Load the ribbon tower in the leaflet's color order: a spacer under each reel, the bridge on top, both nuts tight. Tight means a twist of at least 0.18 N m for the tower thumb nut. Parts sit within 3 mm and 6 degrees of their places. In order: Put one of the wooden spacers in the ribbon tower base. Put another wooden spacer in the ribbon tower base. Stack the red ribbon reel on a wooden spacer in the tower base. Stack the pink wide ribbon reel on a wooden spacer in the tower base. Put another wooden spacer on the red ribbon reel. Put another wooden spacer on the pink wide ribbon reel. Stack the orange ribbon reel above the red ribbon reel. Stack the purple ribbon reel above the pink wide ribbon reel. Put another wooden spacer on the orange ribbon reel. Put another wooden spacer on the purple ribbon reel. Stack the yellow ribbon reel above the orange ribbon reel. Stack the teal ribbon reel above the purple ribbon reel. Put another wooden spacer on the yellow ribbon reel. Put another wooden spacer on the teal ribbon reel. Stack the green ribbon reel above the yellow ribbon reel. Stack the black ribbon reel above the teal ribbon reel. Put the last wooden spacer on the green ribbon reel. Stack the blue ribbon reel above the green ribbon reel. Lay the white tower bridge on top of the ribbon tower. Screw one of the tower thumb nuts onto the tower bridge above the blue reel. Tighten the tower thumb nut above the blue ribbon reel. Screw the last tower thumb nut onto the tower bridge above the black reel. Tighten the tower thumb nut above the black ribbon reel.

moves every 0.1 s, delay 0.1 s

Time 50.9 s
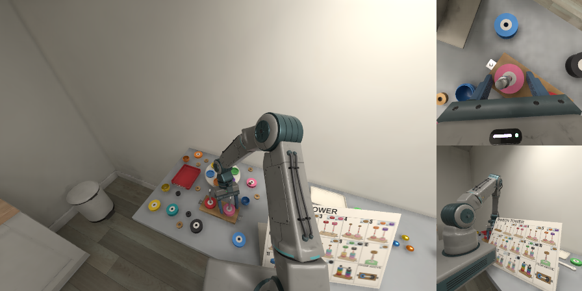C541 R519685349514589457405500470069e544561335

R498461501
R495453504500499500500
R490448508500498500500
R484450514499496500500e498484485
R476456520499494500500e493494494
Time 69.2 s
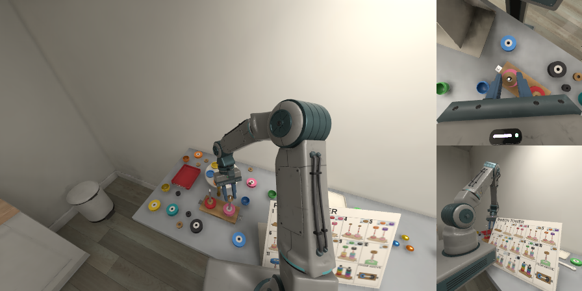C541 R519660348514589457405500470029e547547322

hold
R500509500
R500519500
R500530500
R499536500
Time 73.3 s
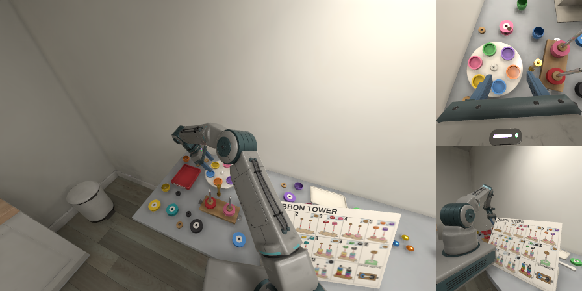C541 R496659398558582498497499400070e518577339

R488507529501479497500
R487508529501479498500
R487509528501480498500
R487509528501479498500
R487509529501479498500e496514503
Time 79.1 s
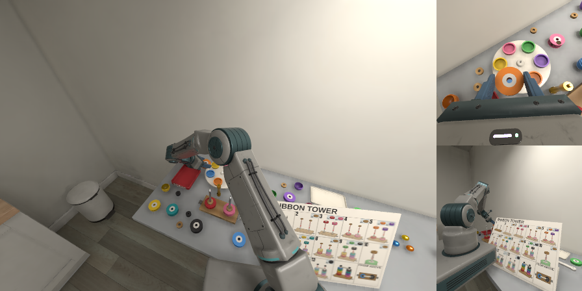C541 R490662403557571542559501419056e513571334

R517481453499521500500
R517483453499521499500
R517484453500521499500
R517485453500521500500
R518487453499520500500
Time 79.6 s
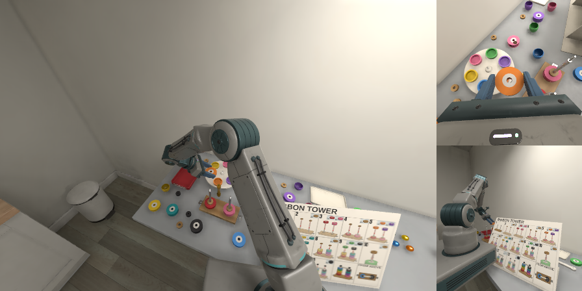C541 R499653380568571520527501404056e515560327

R518490453499520500500
R515495458499519500500
R511501467499515500500e508494497
R507506479499510500500
R503508490
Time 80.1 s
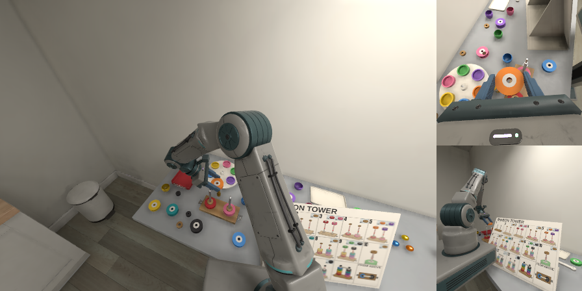C541 R506651360571571499498500400056e519552322

R501506497
hold
hold
hold
R490500499
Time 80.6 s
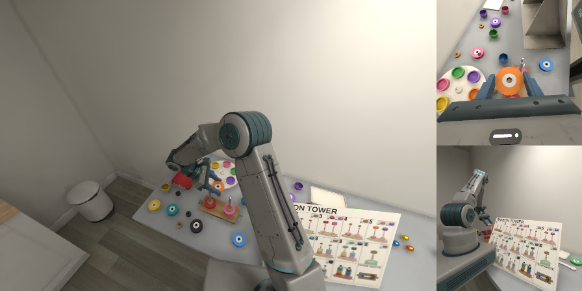C541 R507653358570571497495500400056e520553323

R480500499
R475500500
R479500500
R488501500
hold
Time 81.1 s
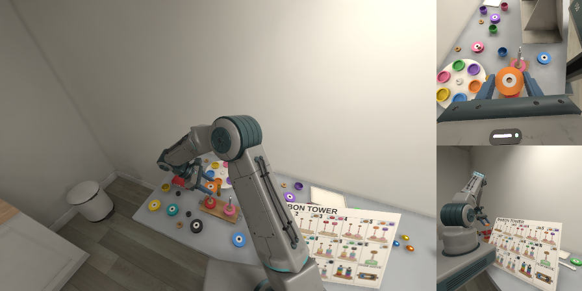C541 R498653358570571497495500400056e515556323

hold
R501499500
hold
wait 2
R501502500
R501504500
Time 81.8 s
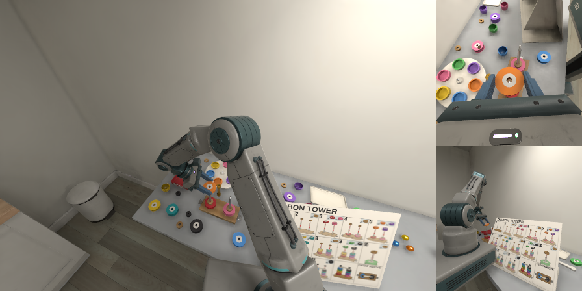C541 R497653358570571497495500400056e514556324

R501505500
R500505500
R500505500
R500505500
R500505500
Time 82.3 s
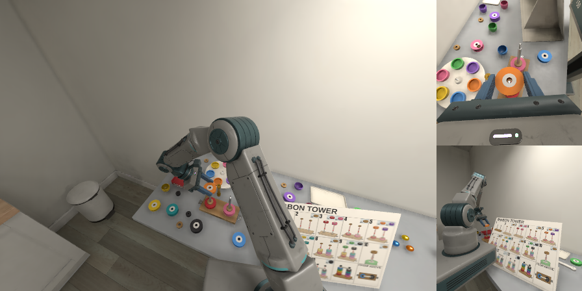C541 R497655358570571497495500400056e514557324

R500505500
R500505500
R500505500
R500504500
R500504500
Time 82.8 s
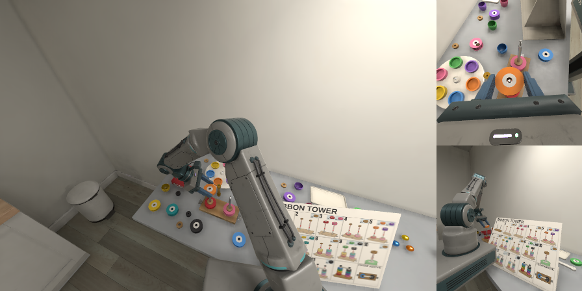C541 R497658358570571497495500400056e513559325

R500504500
R500503500
R500502500
hold
hold
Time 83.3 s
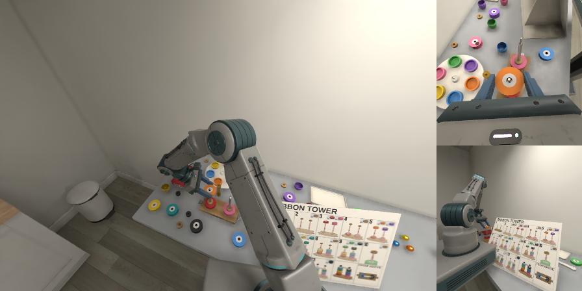C541 R497659358570571497495500400056e513560326

hold
R501508499
R501518499
R500529500
R500535500
R500536500
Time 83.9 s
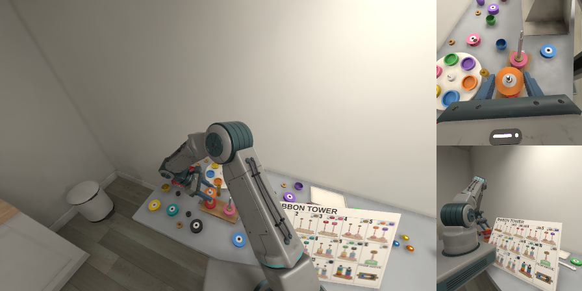C541 R497664358570571497495500400056e511563328

R501532499
R500523500
R500515500
hold
R501502500
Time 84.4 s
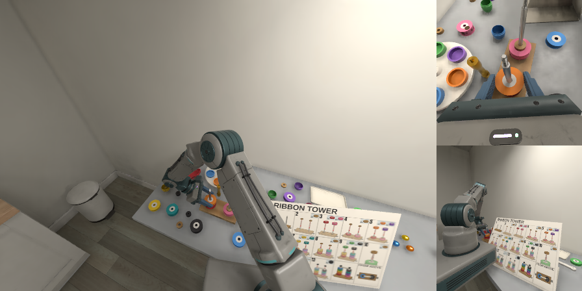C541 R497679358571571497495500400056e507572332

hold
hold
R500500500500500500514
hold
hold
hold
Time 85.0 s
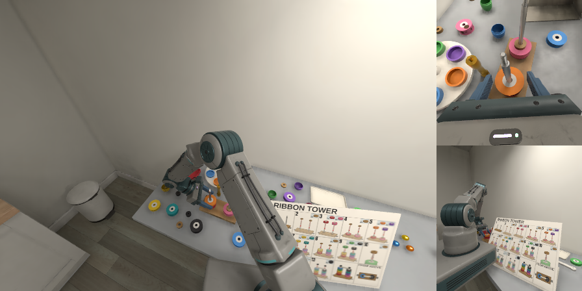C541 R497680358570571497495500400070e507573332

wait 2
R501495500
R501485500e506491498
R502474501e510484495
R506466504
R514461508
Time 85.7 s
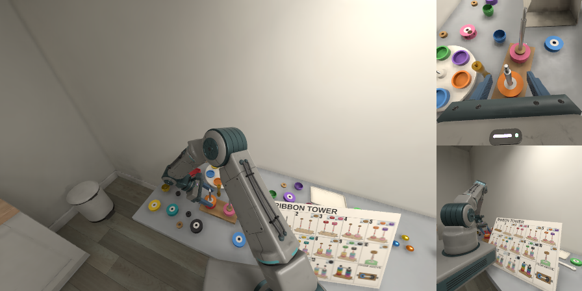C541 R498675358570571497495500400070e509569331

R524458510
R535461511500501501500
R543469510500500503500
R550479509500500504500
R553488508500500504500
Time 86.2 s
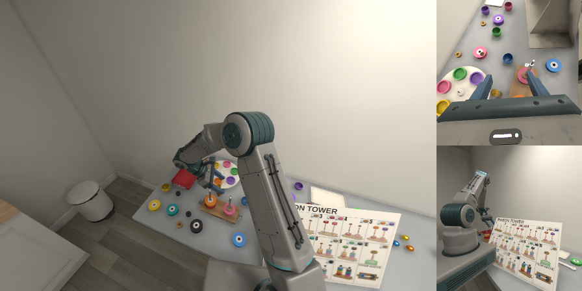C541 R513655364568573497496500400070e522554325

R555496507500500504500
R555502506500500505500
R555507505501500505500
R555511504501499505500e532492495
R553514503500499505500
